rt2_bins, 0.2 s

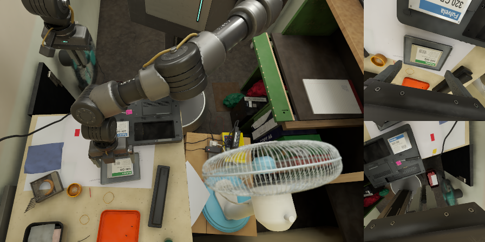R 371 -238 984, 1 0 -100, 34 -94 1, 10. L 616 -39 808, 25 13 -96, -45 89 0, 108. Base. Camera 681 157 1529, -38 -3 -92, -32 94 10

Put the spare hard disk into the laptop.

0 128 128 128 128 128 128 255 131 130 108 128 128 128 4 128 128 128
